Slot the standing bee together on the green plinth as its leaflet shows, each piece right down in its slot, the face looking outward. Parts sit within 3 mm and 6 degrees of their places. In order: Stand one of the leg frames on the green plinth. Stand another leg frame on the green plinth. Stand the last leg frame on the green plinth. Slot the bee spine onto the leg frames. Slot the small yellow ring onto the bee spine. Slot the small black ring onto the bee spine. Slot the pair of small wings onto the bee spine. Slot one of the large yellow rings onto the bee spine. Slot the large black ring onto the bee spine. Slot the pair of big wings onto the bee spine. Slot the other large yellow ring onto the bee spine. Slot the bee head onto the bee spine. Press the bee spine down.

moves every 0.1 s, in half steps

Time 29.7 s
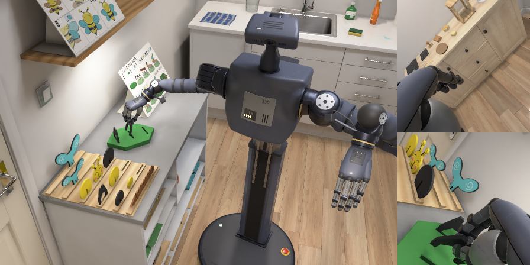C537 R420783643470594481425465444002t516537625i521555626m504554625r487552622l472551610e527734654 L604696441500600500546500589096t515512623i521394624m504394625r487393622l472396602e679694481

R509530511
R509514503
hold
hold
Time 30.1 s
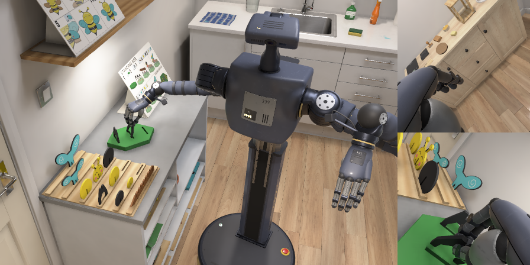C537 R422786644470594482426465443002t516538625i521555626m504554625r487552622l472551610e528736652 L604696440500600500546500589096t515512623i521394624m504394625r487393622l472396602e679694481

hold
R500504503501498496500
R502506504
R506504506503498497500t499511496r501498499
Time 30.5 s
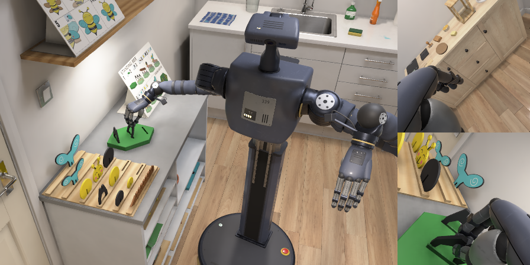C537 R422787644472594482426467442002t516538625i521555626m504554625r487552622l472551610e527735653 L604696441500600500546500589096t515512623i521394624m504394625r487393622l472396602e679694481

R510504507
R512504508
R510504507
R503502500504500496500
